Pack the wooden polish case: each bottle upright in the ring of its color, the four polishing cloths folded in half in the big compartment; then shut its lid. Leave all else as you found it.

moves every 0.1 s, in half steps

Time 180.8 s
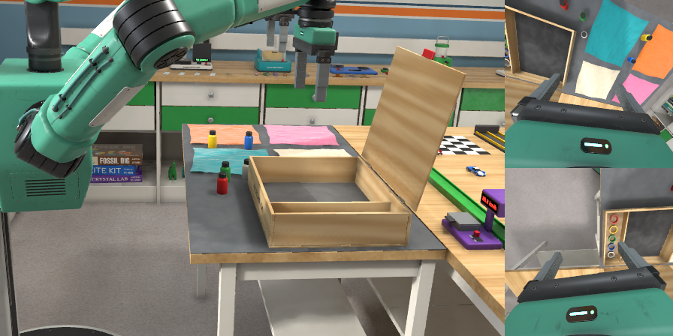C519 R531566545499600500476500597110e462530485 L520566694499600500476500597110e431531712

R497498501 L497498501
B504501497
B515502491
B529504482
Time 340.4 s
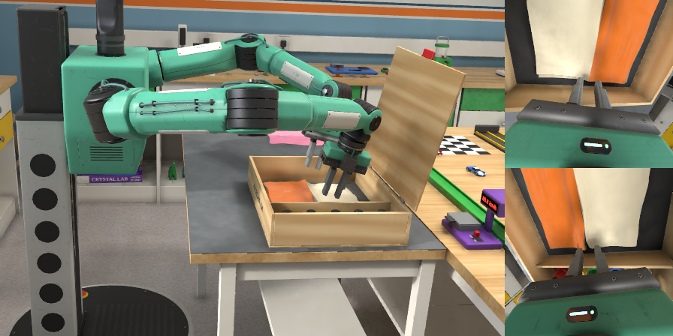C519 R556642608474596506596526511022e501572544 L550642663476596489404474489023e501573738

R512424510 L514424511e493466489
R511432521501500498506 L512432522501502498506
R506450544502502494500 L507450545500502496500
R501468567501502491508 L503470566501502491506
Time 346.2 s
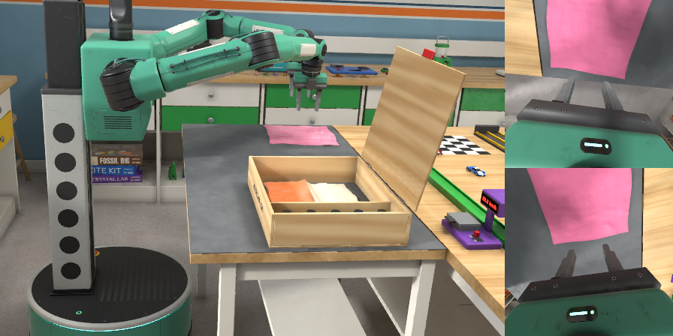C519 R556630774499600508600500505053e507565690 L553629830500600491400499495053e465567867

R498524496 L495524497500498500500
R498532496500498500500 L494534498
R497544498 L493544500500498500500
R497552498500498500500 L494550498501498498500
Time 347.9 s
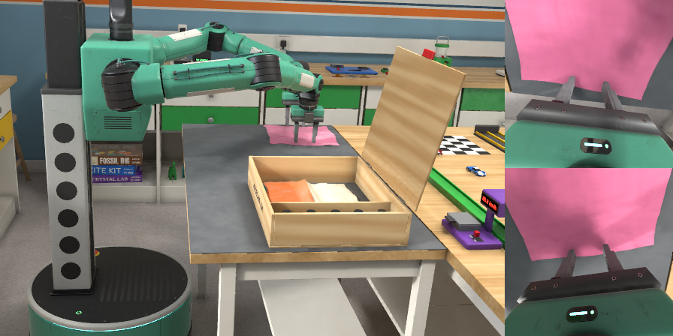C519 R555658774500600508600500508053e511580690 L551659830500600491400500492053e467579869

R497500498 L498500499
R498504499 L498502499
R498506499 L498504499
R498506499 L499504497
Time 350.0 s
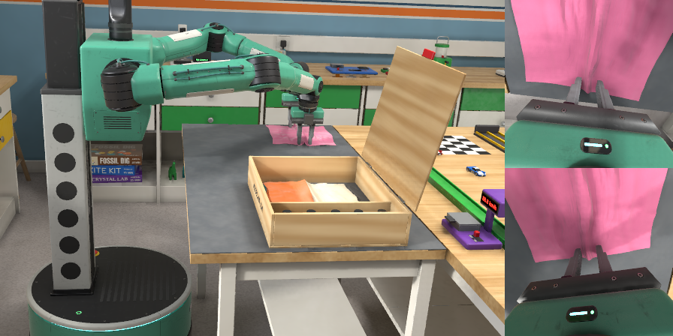C519 R555660774499600508600500508029e511582691 L550660830501600491400500491029e467580869

R498504499500500500495 L498506499500500500494
R498506499
R498506499502500501494 L498504499500500500495
hold
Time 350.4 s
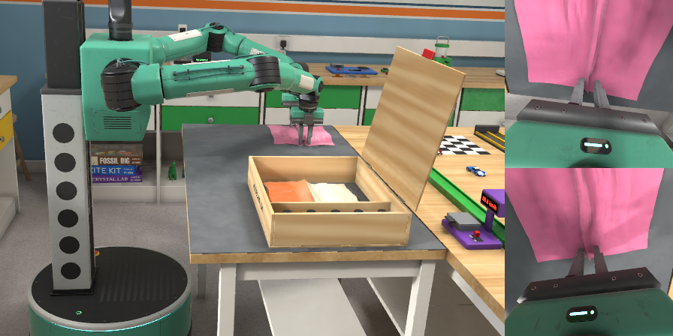C519 R555660774499600508600500508019e511582691 L550660830501600491400500492019e467580869

R498506499500500500495 L501504498500500500494
hold
R497504498500500500493 L498506499500500500493
R497506498500500500493 L498506499500500500493
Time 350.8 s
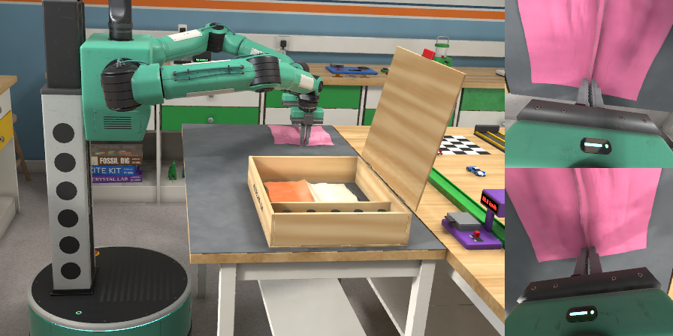C519 R555660774499600508600500508005e511582691 L551660830501600491400500491004e467580869

R499506497500500500495
L497504498500500500495
R499504497
L498506499
R499506497
hold
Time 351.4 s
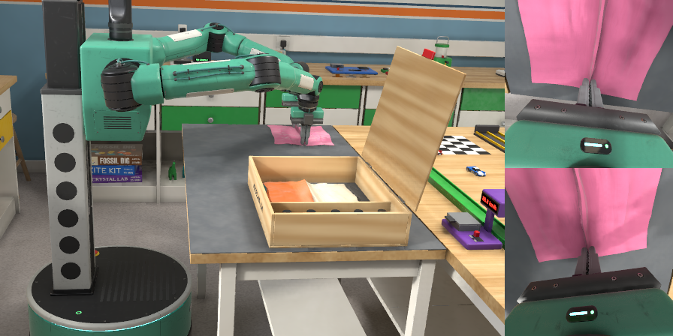C519 R555660774499600508600500508003e511582691 L551660830501600491400500491003e467580869

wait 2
R499494497503500499500 L497494498
R499480497 L497482498500502500500
R498462499 L498464499
R497446498 L497446498
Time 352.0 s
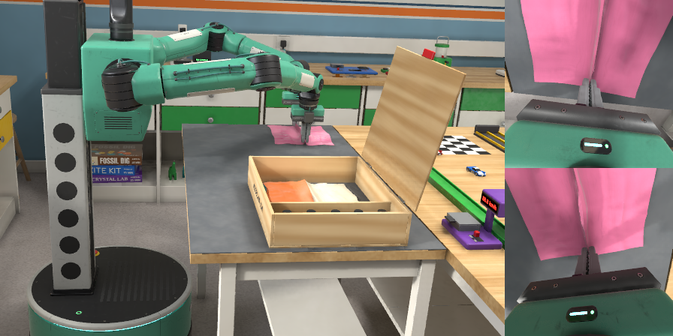C519 R555657774500600509600500508002e511580690 L551657830500600491400500492003e466579870

R497432498 L497430498
R497424498 L498424496
R498420499 L499420497
R498418499 L499418497e502466489
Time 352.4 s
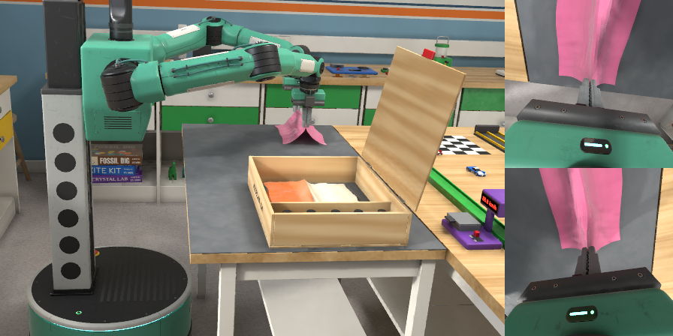C519 R555642774500600509600499508002e509572689 L551642830501600491400500492003e464573870

R498418499 L498416496e499464490
R497418498 L498418496e500466488
R496422495 L499422494
R499426487 L500424486501500498500
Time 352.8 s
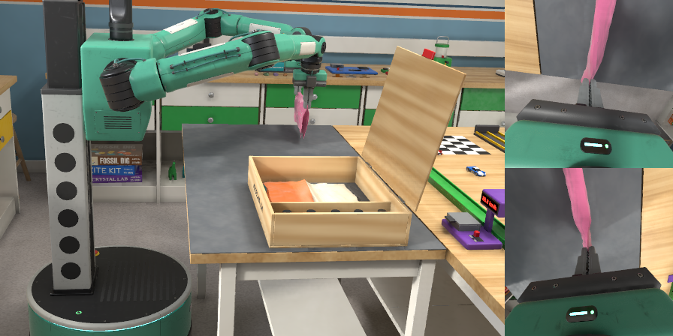C519 R555625774500600509600500508002e507564689 L551625829501600491400500492003e463565869

R503430473500500496500 L502430471502500494500
R503438457501500491500 L503436457501500491500
R505444444502500489500e490462449 L503444443502500489500
R504450437502500489500 L504450437502500489500
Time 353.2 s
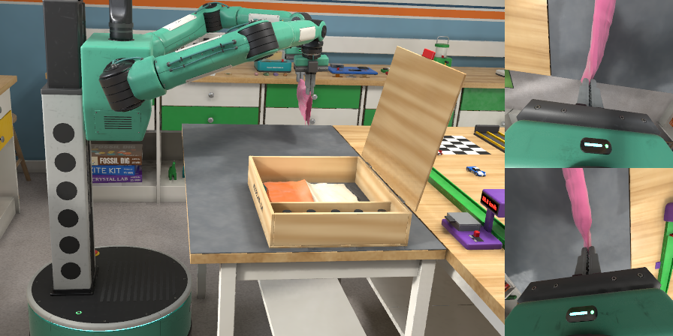C519 R556612766505599510600494508002e505556681 L552612821506599492400505492003e463560866

R506460430500500488500 L505462432500500488500
R508472427499498490500 L507472429499500490500e516478470
R509486425501498491500 L508484424501498491500
R510494421501500491500 L508492420501498491500
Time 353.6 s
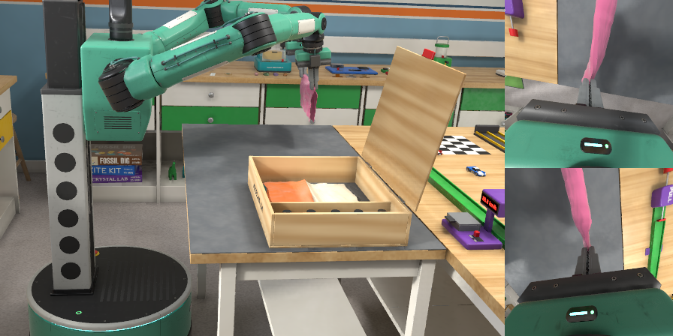C519 R558606752512599510599487509002e503551666 L553606807513599492401512492003e466555860

R511498419500500493500 L506498419501500491500
R510496421500498493500 L506498419501500491500
R510498421500498493500 L507498422501498491500
R511498419501500491500e483502433 L508498420499498490500
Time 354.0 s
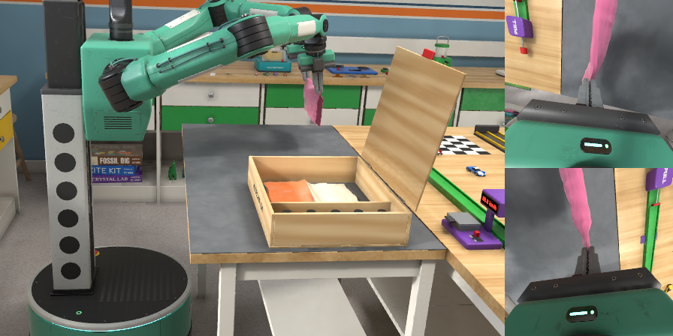C519 R560606735517598511598482510002e500551651 L555606790519598493402519491003e471553852

R511498419501500491500e481504433 L506498419500500493500
R510496421501500491500e478506437 L505498421500500493500
R508498420500498493500e479510439 L507498422501498491500
R510498421500498493500e479514439 L507498422501498491500
